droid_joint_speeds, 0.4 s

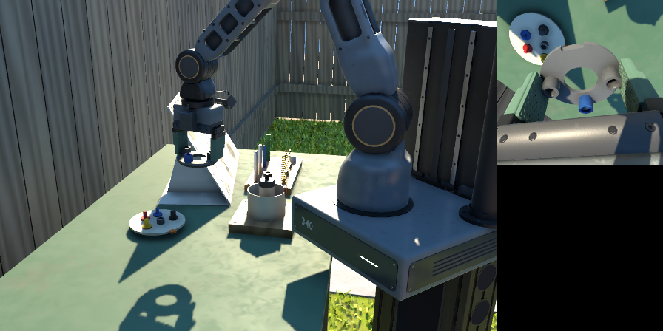R joints 54 15 120 1 44 96, 284 -309 204, 1 0 -100, -49 87 -1, 84. Torso joints 565. Base. Camera 759 678 561, -49 -80 -34, -85 52 0

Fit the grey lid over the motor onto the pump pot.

[0.70, -0.25, 0.39, 0.00, -0.16, 0.72, 0.21, 0.000, 0.000, 0.000, 0.000]
